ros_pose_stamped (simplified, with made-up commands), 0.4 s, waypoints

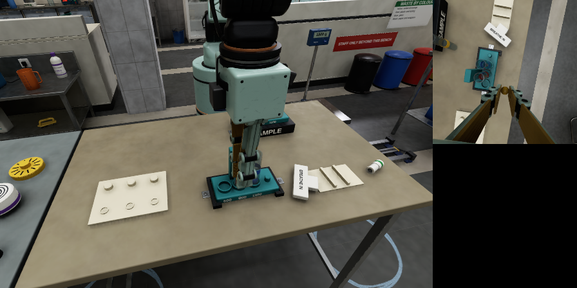R 901 -150 1019, 1 0 -100, 100 3 1, 23. Base. Camera 1230 -269 1369, -77 15 -61, 21 98 -2
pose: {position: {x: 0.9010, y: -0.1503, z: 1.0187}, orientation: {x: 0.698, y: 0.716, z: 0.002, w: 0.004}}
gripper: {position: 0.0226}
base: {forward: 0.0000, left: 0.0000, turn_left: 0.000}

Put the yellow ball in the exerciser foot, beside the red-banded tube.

pose: {position: {x: 0.8297, y: -0.1673, z: 1.0258}, orientation: {x: 0.652, y: 0.758, z: 0.002, w: 0.001}}
gripper: {position: 0.0200}
